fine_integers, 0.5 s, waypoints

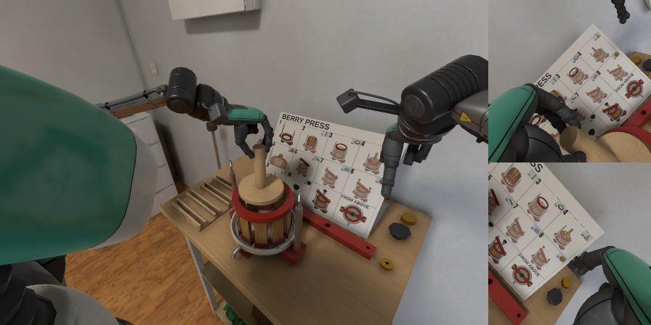R 559 -262 293, 0 0 -100, 100 -1 0, 96, tips 15 -12 123, 23 106 124, 6 106 125, -10 40 66, -21 39 60. L 533 9 312, 18 -10 -98, -83 52 -21, 22, tips 15 -27 124, 24 -64 126, 6 -64 125, -10 -43 56, -22 -42 51. Base. Camera 119 -205 580, 71 44 -54, 47 -88 -10
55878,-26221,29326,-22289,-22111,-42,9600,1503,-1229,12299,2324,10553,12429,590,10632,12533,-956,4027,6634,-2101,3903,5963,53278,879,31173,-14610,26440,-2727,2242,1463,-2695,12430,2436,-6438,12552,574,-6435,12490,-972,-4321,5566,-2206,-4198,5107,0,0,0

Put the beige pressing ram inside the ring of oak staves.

55873,-26216,29320,-22288,-22113,-40,9600,1492,-1200,12307,2311,10564,12424,595,10632,12533,-960,4044,6630,-2085,3877,6047,53390,928,23391,-14604,26403,-2985,787,1766,-5455,11437,2136,-4838,12052,558,-5365,12071,-981,-4343,5548,-2152,-4122,5137,-2,5,2
